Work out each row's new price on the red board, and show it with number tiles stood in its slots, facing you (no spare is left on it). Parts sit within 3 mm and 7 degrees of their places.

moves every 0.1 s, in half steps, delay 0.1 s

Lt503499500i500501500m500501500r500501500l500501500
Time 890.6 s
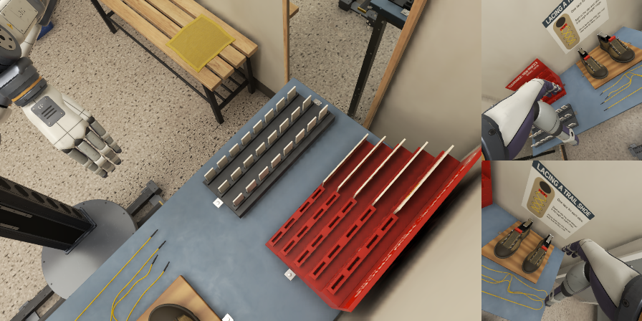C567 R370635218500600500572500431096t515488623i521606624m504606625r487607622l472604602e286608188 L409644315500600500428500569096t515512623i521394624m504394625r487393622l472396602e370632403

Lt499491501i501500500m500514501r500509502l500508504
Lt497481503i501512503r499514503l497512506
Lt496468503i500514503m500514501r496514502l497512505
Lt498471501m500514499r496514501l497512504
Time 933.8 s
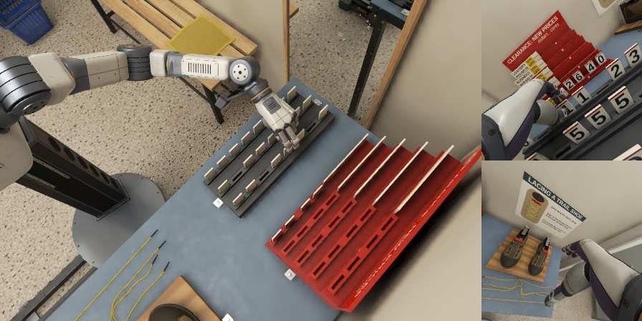C567 R382620233500600500556500417096t515488623i521606624m504606625r487607622l472604602e294594221 L501729352525591466446542572018t516456623i522421627m504425625r491467567l480467562e400699406

hold
hold
hold
Lt503488495i500506500m500503501
Li501503501m499503501
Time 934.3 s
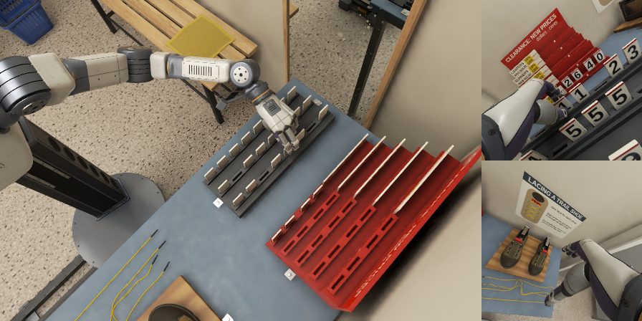C567 R382620233500600500556500417096t515488623i521606624m504606625r487607622l472604602e294594221 L501730352525591466445542572016t516454622i522422627m504425625r491467567l480467562e399699406

hold
Lt501494496i501502500m499503500
Lt501496497i500502500m500503501
Lt501496497i500502500
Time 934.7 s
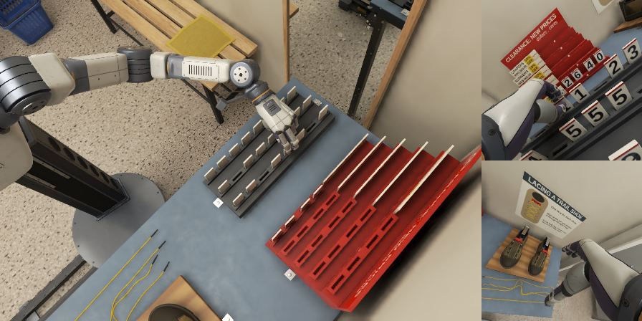C567 R382620233500600500556500417096t515488623i521606624m504606625r487607622l472604602e294594221 L501730352525591466445542572000t519443617i523426628m503429626r491467567l480467562e400699406

Li500502500m500503500
Lt501497498m500503501
Lt501496497
Lt500496497i500502500m501503500
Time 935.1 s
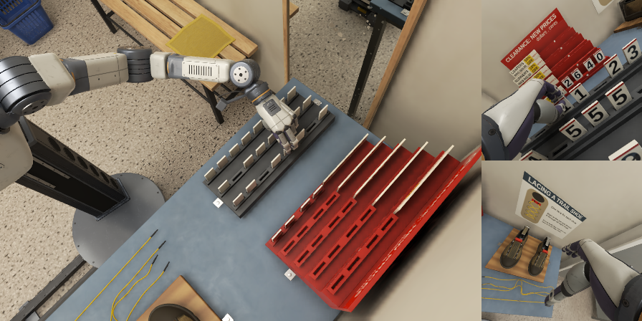C567 R382620233500600500556500417096t515488623i521606624m504606625r487607622l472604602e294594221 L501730352525591466445542572000t520441615i523426628m503431628r491467567l480467562e400699406

Lm501503500
hold
Lt499496499
L500490500t499495498
L500478498
L504462494
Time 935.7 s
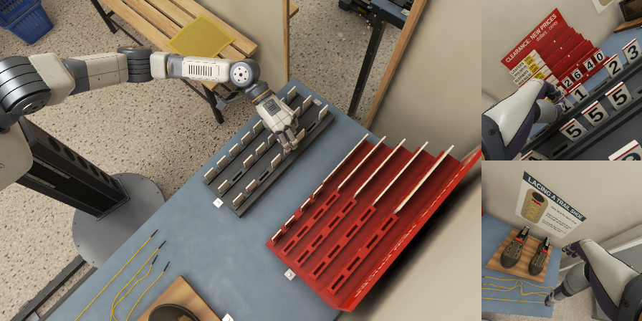C567 R382620233500600500556500417096t515488623i521606624m504606625r487607622l472604602e294594221 L501729352525591466446542572000t519440615i523426628m504432629r491467567l480467562e400698406

L509452486
L524448465t500502501
L539454442t500504501
L551464426t500505502
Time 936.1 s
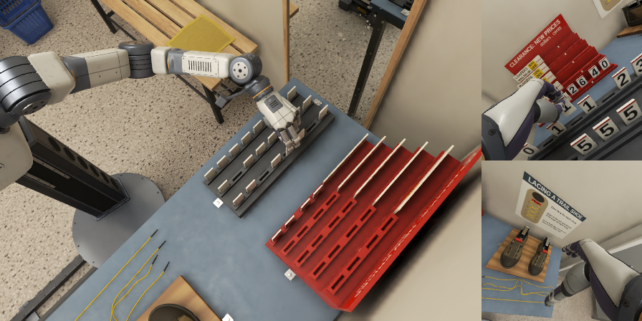C567 R382620233500600500556500417096t515488623i521606624m504606625r487607622l472604602e294594221 L505719347525591466446542572000t519441616i523426628m504432628r491467567l480467562e407694406

L554474419
L556482415t499501501
L554490417500500498500t499497499i500501500
L552498422t498495498m500501500
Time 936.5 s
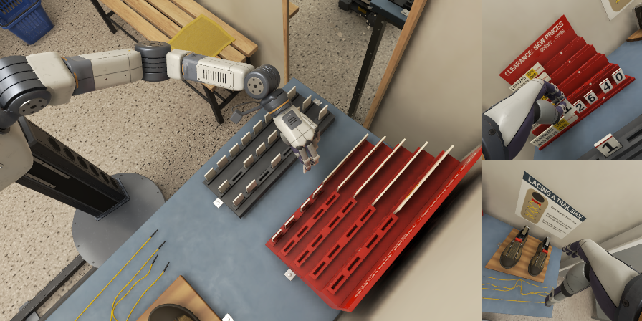C567 R382620233500600500556500417096t515488623i521606624m504606625r487607622l472604602e294594221 L516714330525591466446542573000t519445617i523428628m504434628r491467567l480467562e421690397

L551506426t498494497i500501500
L541514442t499494497
L528518461t500494497m501502500
L515518477t501494497
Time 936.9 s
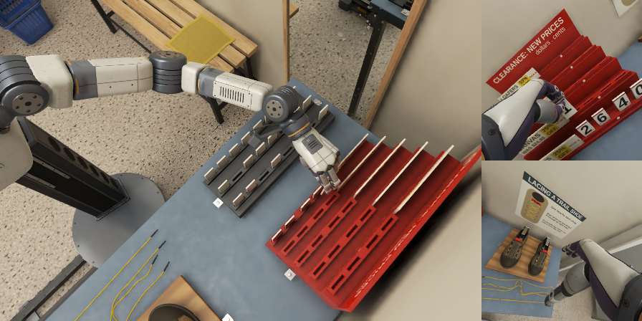C567 R382620233500600500556500417096t515488623i521606624m504606625r487607622l472604602e294594221 L526716316525591466446542573000t518442616i523427628m504433629r491467567l480467562e430688385

L507514488t502494497
L504508496t502495497
hold
hold
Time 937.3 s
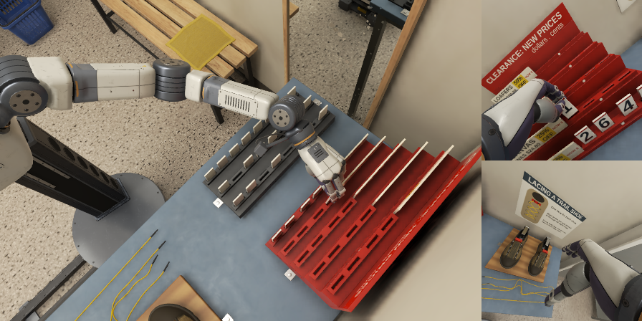C567 R382620233500600500556500417096t515488623i521606624m504606625r487607622l472604602e294594221 L527718314525591466446542573000t519441616i523426628m505432629r491467567l480467562e430689383

hold
L500502500500500496500
L500504498500504490500
L500508498499506488500
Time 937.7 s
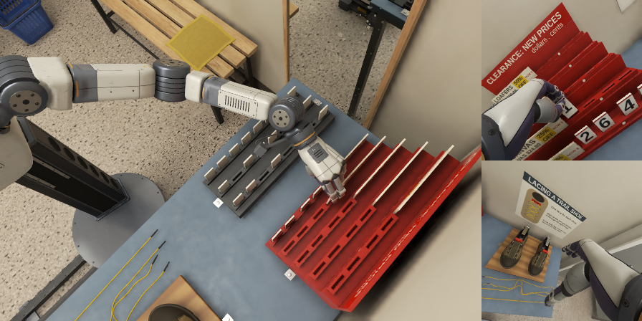C567 R382620233500600500556500417096t515488623i521606624m504606625r487607622l472604602e294594221 L528719313528590466448544573000t519440616i523426628m505432629r491467567l480467562e430690383

L500508500
L500510502
L500510500
L500512500
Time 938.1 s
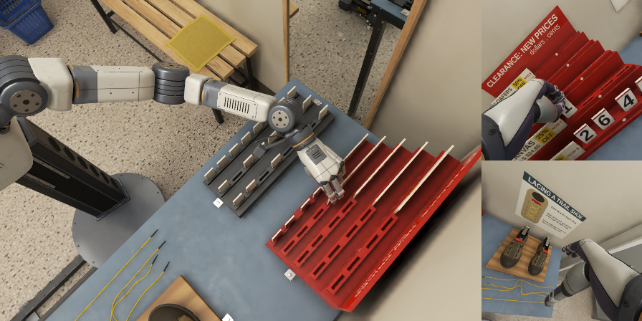C567 R382620233500600500556500417096t515488623i521606624m504606625r487607622l472604602e294594221 L528721313530589465451546574000t519440616i523426628m505432629r491467567l480467562e429692382

L500510500
L500510500
L500508500
L500506500
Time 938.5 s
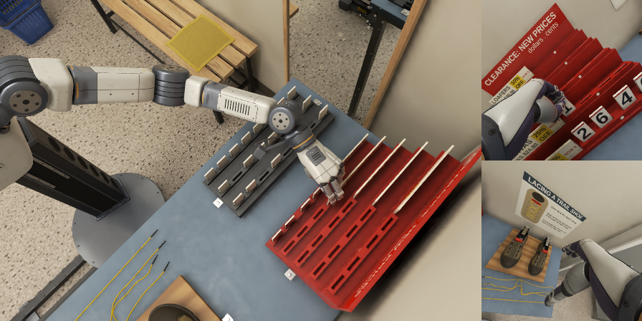C567 R382620233500600500556500417096t515488623i521606624m504606625r487607622l472604602e294594221 L528723313530589465451546574000t519440616i523426628m505432629r491467567l480467562e428692381

hold
hold
Lt498510505i498497499m500496500
Lt498512506m500497500
hold
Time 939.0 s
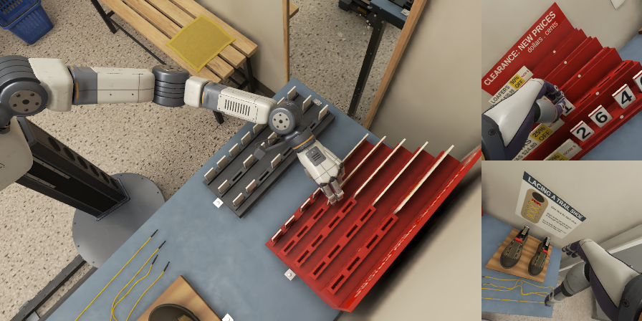C567 R382620233500600500556500417096t515488623i521606624m504606625r487607622l472604602e294594221 L528723313530589465451546574004t518447619i521424627m505430629r491467567l480467562e428692381

Lt498512505i499498500m500497500
Lt498508503i500498500
Lt499505501
Lt500501500i501498500m499497500
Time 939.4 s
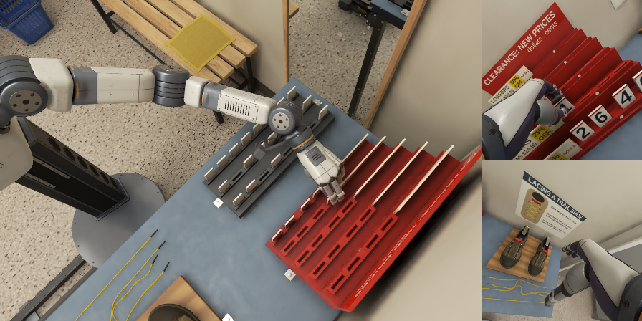C567 R382620233500600500556500417096t515488623i521606624m504606625r487607622l472604602e294594221 L528723313530589465451546574017t516457624i521422627m505427629r491467567l480467562e428692381

Lm499497499
hold
Lm500497500
Lm500497499
hold
L500498500
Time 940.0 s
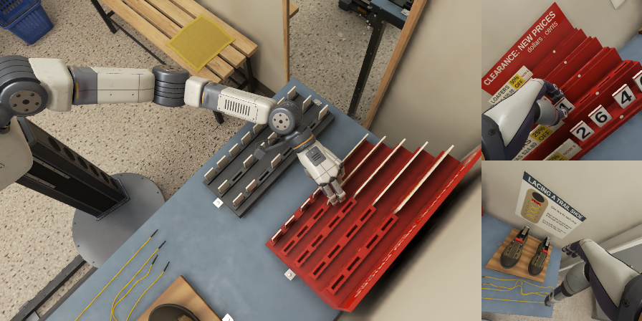C567 R382620233500600500556500417096t515488623i521606624m504606625r487607622l472604602e294594221 L528723313530589465451546574021t516457623i521421627m504423628r491467567l480467562e428692381

L500486500t500499500m500501499e504490508
L500474500e505484514
L494464506
L487464515m500501499
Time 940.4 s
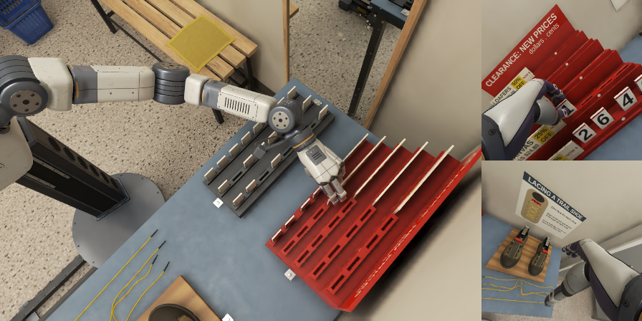C567 R382620233500600500556500417096t515488623i521606624m504606625r487607622l472604602e294594221 L528719313530589465450546574020t516457623i521421627m504423627r491467567l480467562e429690384

L468468540m500501499
L449480562m500501499
L434492579500500502500
L430500587500500504500m500501500
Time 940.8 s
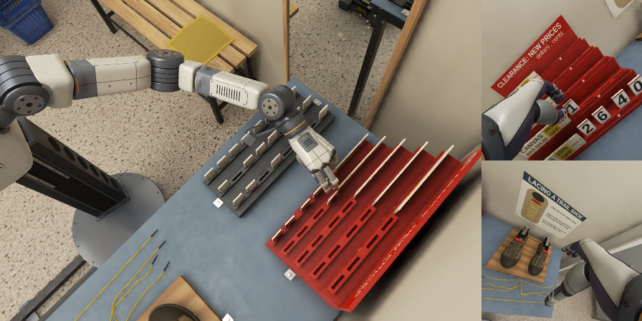C567 R382620233500600500556500417096t515488623i521606624m504606625r487607622l472604602e294594221 L520714323530589465451546574019t516456623i521421627m504424626r491467567l480467562e421690397

L430508589500498504500
L428514589500498504500
L430518587500498506500
L430520589
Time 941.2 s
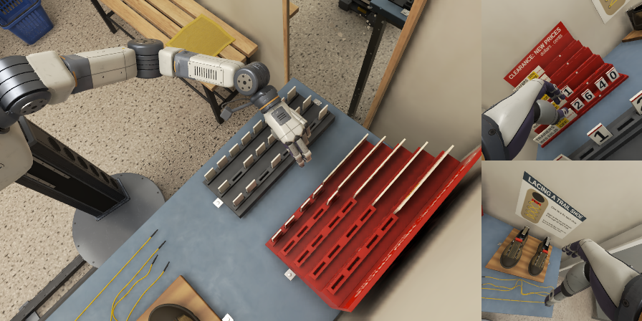C567 R382620233500600500556500417096t515488623i521606624m504606625r487607622l472604602e294594221 L506715339529589466449545573019t516456623i521421627m504425626r491467567l480467562e408693406

L430524589500498504500e416512536
L430528587500498504500
L432534585500500504500
L436540581500500504500
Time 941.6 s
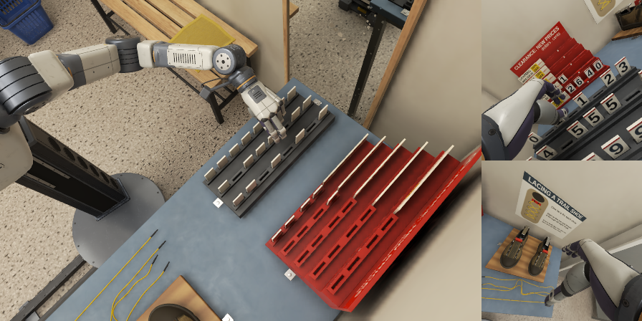C567 R382620233500600500556500417096t515488623i521606624m504606625r487607622l472604602e294594221 L490720360527590466446543572019t516456623i521421627m504425626r491467567l480467562e385697414

L449544562
L464548546
L483548523
L496546506
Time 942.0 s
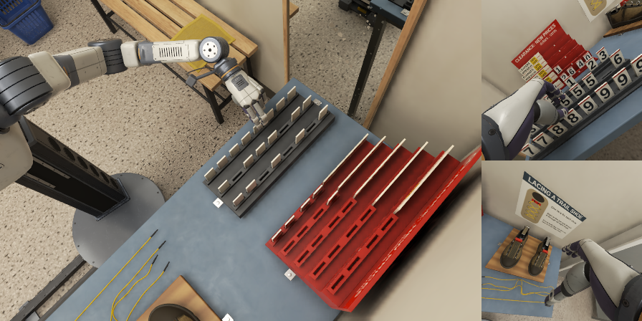C567 R382620233500600500556500417096t515488623i521606624m504606625r487607622l472604602e294594221 L480729372526590466446543572019t516456623i521421627m504425626r491467567l480467562e376700413

L500536500
L500524500
hold
hold
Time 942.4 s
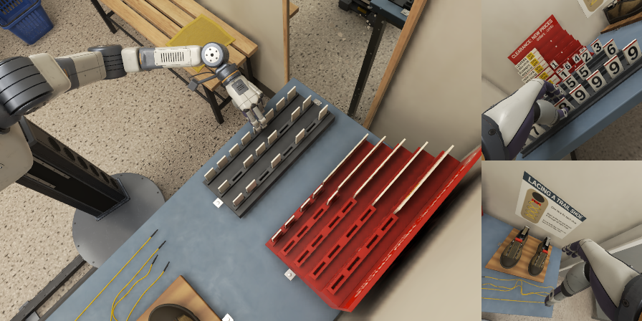C567 R382620233500600500556500417096t515488623i521606624m504606625r487607622l472604602e294594221 L480736372525591466446542572019t516456623i521421627m504425626r491467567l480467562e376702411

hold
Lt502489496i500501500m500504500
Li501504500m499503500
Lt502490496i502503501m499503501
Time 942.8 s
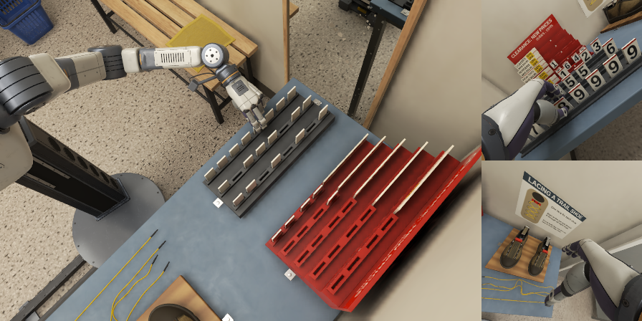C567 R382620233500600500556500417096t515488623i521606624m504606625r487607622l472604602e294594221 L480736372525591466446542573013t517452622i521421627m504427626r491467567l480467562e376702411

Lt501495497m499503501
Lt501497497i500502500
Lt501497497i500503500
Lt501496497m500503501
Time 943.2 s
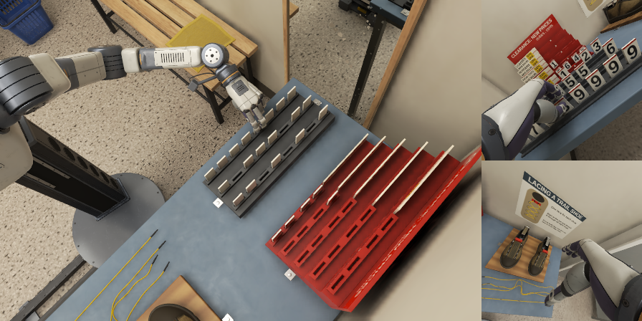C567 R382620233500600500556500417096t515488623i521606624m504606625r487607622l472604602e294594221 L480736372525591466446542573001t519444618i523425628m503430627r491467567l480467562e376702411

Li500502501
Lt500497497i499502500
Lt500496496m501503500
Lt500495497i499505500
Lt500494498m501503501
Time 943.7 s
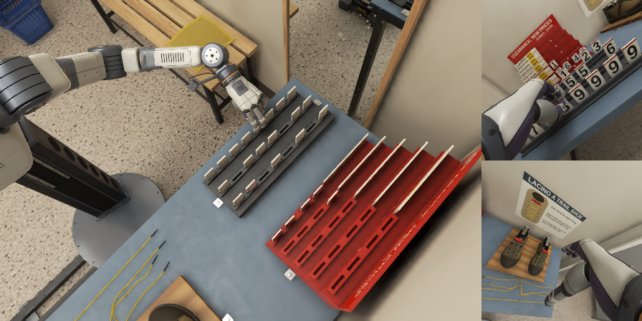C567 R382620233500600500556500417096t515488623i521606624m504606625r487607622l472604602e294594221 L480736372526591466446542573000t519441615i522426628m503432628r491467567l480467562e376702411

Lt500496499i500504500
L500490500m501504500
L502476498t500497499
L506450492e507478520
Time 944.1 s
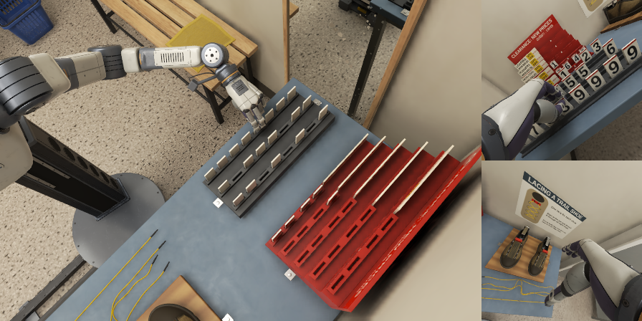C567 R382620233500600500556500417096t515488623i521606624m504606625r487607622l472604602e294594221 L480734372526591466446542572000t519441616i522427629m504433629r491467567l480467562e376701412

L509432482
L520426461
L533430438
L543442422
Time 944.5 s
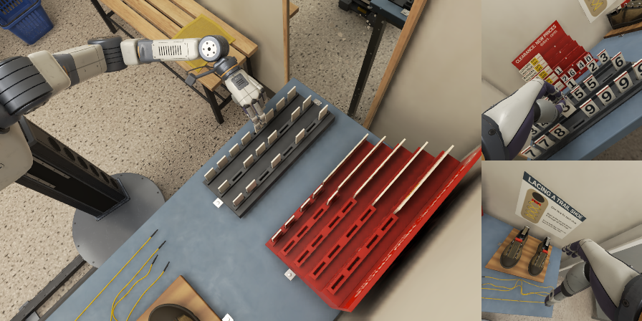C567 R382620233500600500556500417096t515488623i521606624m504606625r487607622l472604602e294594221 L482723368526591466446542573000t519441616i522427629m504433629r491467567l480467562e379697415

L546454416
L546464412
L548470412e573480485
L550476410e577478480
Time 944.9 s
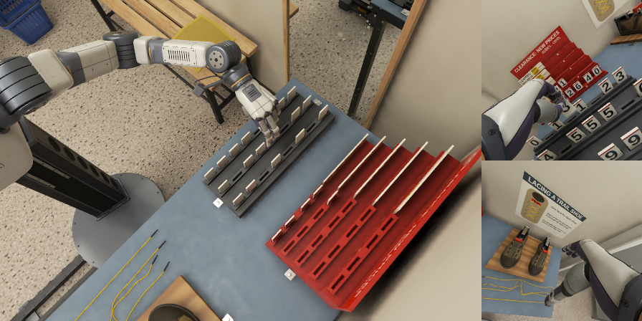C567 R382620233500600500556500417096t515488623i521606624m504606625r487607622l472604602e294594221 L491712351525591466446542573000t519441616i522427629m504433629r491467567l480467562e393693414

L550482410e577478472
L550490410e575478467
L552494410
L552504410
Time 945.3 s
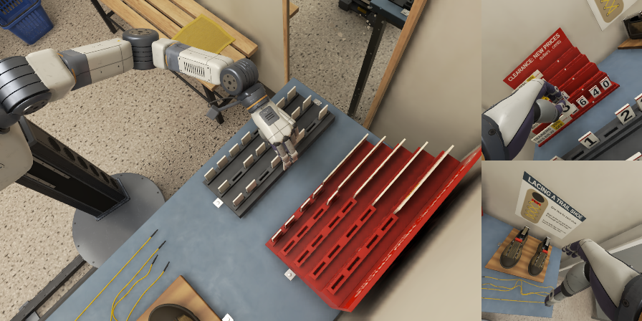C567 R382620233500600500556500417096t515488623i521606624m504606625r487607622l472604602e294594221 L503708330525591466446542573000t519441616i522427629m504433629r491467567l480467562e414687407

L554512409
L550522418
L547530426
L536536446
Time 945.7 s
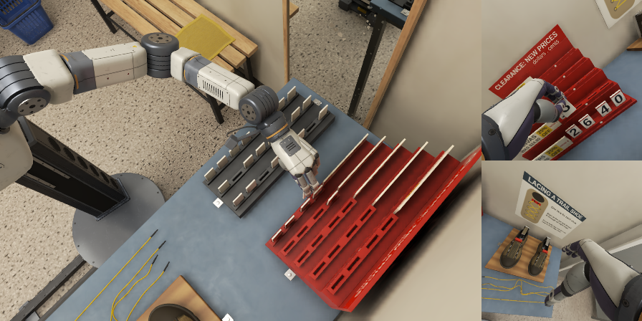C567 R382620233500600500556500417096t515488623i521606624m504606625r487607622l472604602e294594221 L514711312525591467446542573000t519441616i522427629m504433629r491467567l480467562e427684394

L522532465
L511526481
L506518490
L502510496
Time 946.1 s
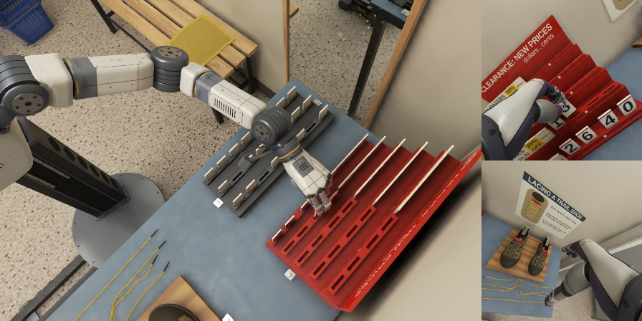C567 R382620233500600500556500417096t515488623i521606624m504606625r487607622l472604602e294594221 L519717305525591466446542573000t519441616i522427629m504433629r491467567l480467562e429686389

L502504498
hold
hold
hold
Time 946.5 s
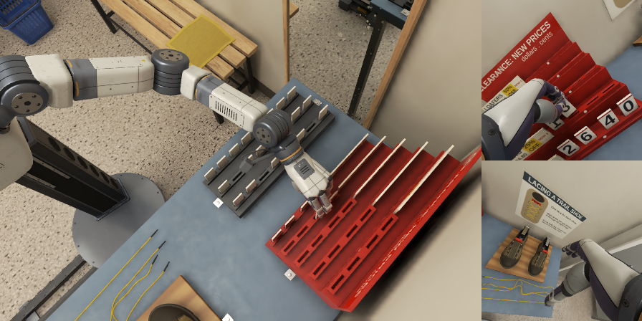C567 R382620233500600500556500417096t515488623i521606624m504606625r487607622l472604602e294594221 L519718304525591466446542573000t519441616i522427629m504433629r491467567l480467562e429687387

L500500502504508502500
L500502500508514504500
L500506500508510504500
L500510500
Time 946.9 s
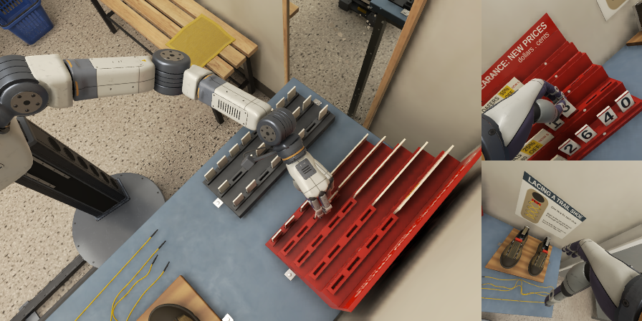C567 R382620233500600500556500417096t515488623i521606624m504606625r487607622l472604602e294594221 L519719304522592469450538578000t519441616i522427629m504433629r491467567l480467562e431685386

L500512500
L498510500
L498510500
L500510500
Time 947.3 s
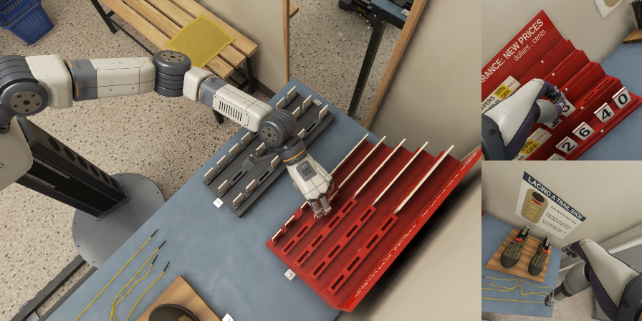C567 R382620233500600500556500417096t515488623i521606624m504606625r487607622l472604602e294594221 L519721305521593469450538578000t519441616i522427629m504433629r491467567l480467562e431686386

L502510500
L500508500
hold
L500502500
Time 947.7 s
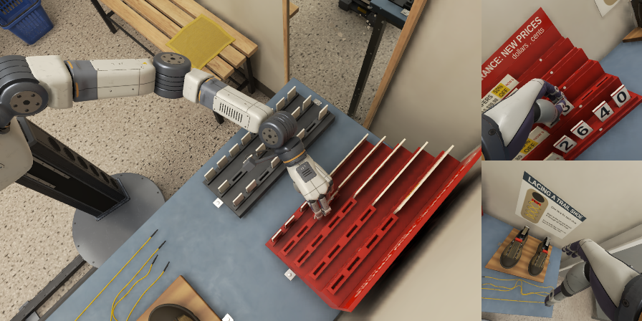C567 R382620233500600500556500417096t515488623i521606624m504606625r487607622l472604602e294594221 L519723305521593469450538578000t519441616i522427629m504433629r491467567l480467562e431687385

hold
hold
Lt498510505i498497500m500496500
Lt498512506m500497500
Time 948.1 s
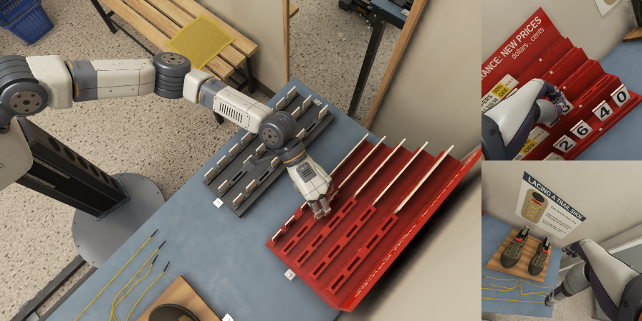C567 R382620233500600500556500417096t515488623i521606624m504606625r487607622l472604602e294594221 L519723305521593469450538578000t519441616i522427629m504433629r491467567l480467562e431687385

hold
Lt498512504i499498499m500497499
Lt498507502i500498500
Lt499504501i501498500
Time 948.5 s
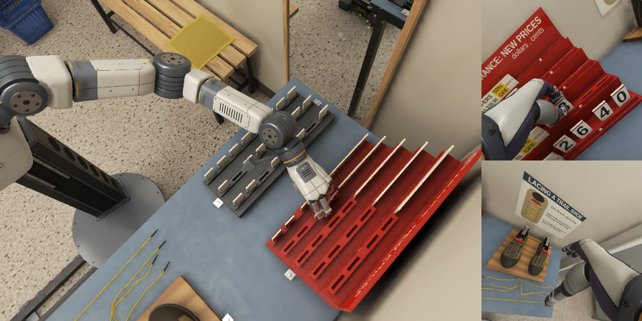C567 R382620233500600500556500417096t515488623i521606624m504606625r487607622l472604602e294594221 L519723305521593469450538578016t516457623i520423628m504429629r491467567l480467562e431687385

Li501498500m500497500
Lt500499500i501498500m500497500
Li500498500
Li500498500m500497500
Li500498499m500497499
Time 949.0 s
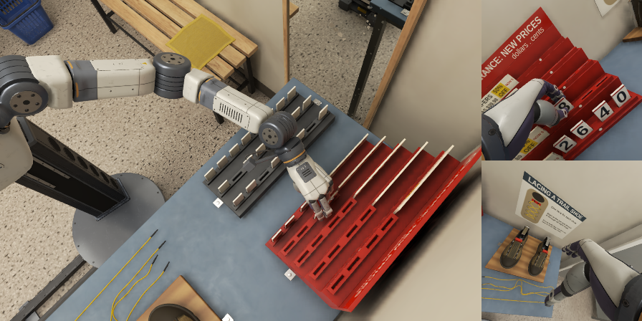C567 R382620233500600500556500417096t515488623i521606624m504606625r487607622l472604602e294594221 L519723305521593469450538578019t516457623i521420628m504425628r491467567l480467562e431687385

Li500498499
L500498500i500498499m500498499
L500488500i500500499m500500499
L498476500
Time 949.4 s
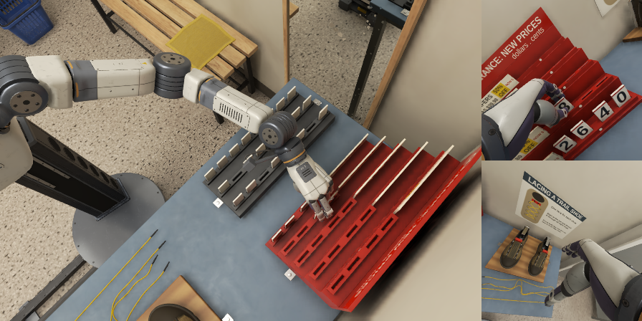C567 R382620233500600500556500417096t515488623i521606624m504606625r487607622l472604602e294594221 L519722305521593469450538578021t516457623i521418627m504422627r491467567l480467562e431687385

L496466502i500502500m500501499
L488462507i500503500m500501499
L465468516m500501499
L439476523m500501499
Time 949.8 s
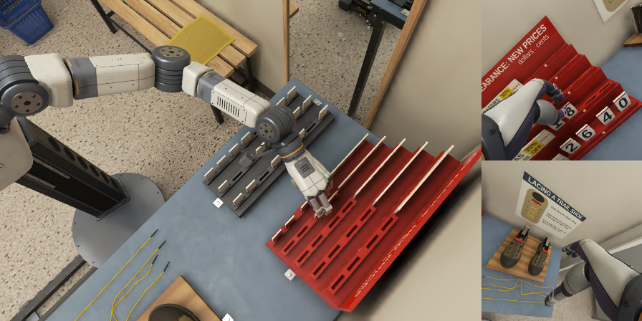C567 R382620233500600500556500417096t515488623i521606624m504606625r487607622l472604602e294594221 L516715306522593469450538578019t516457623i521421627m504424626r491467567l480467562e430683391

L415486530498498500500
L405494532
L399502535496498500500
L401508535496496500500
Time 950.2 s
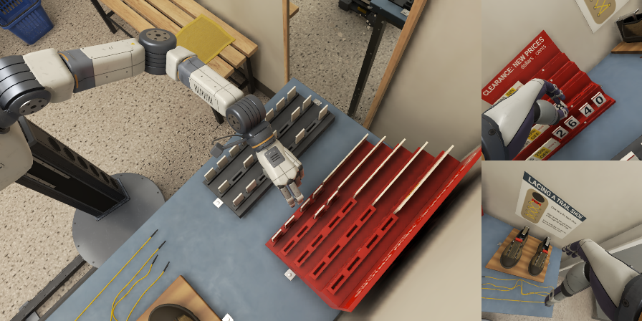C567 R382620233500600500556500417096t515488623i521606624m504606625r487607622l472604602e294594221 L499713312522592468449539577018t516457623i521422627m504424625r491467567l480467562e421684402

L399514535498496500500
L401516533498496498500
L401520533496496498500
L401526533
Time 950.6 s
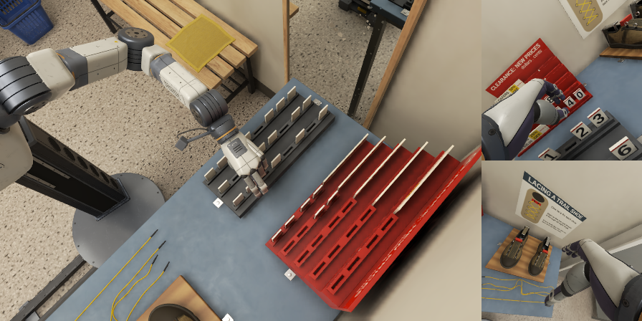C567 R382620233500600500556500417096t515488623i521606624m504606625r487607622l472604602e294594221 L475716320525591467447542574018t516457623i521422627m504424625r491467567l480467562e396693413

L407530530498498500500
L413538528
L435542519
L460546512
